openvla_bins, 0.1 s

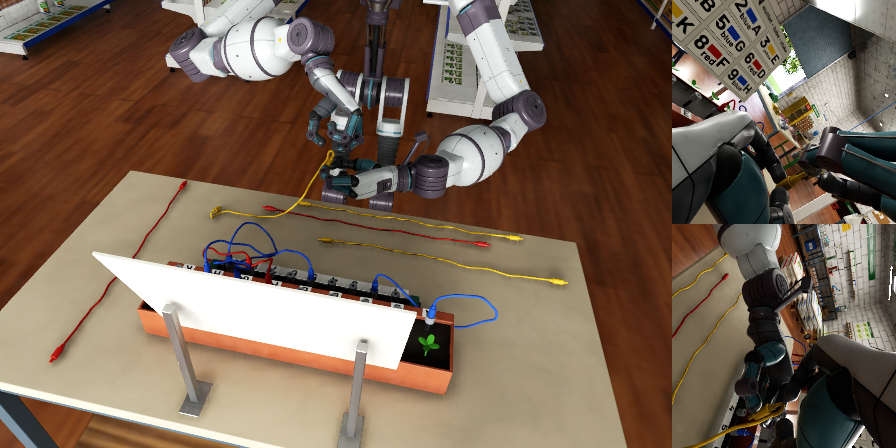R -17 -168 1071, -32 94 8, 89 33 -31, 12, tips 24 36 133, 26 81 135, 8 55 93. L -26 -132 1102, -89 -32 31, 45 -59 68, 0, tips 22 -45 132, 27 -70 136, 9 -56 78. Base. Camera 861, 4 -75 -66

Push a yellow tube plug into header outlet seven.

128 128 128 128 128 128 25 128 128 128 128 128 128 128 128 128 128 128 128 128 128 128 0 128 128 128 128 128 128 128 128 128 128 128 128
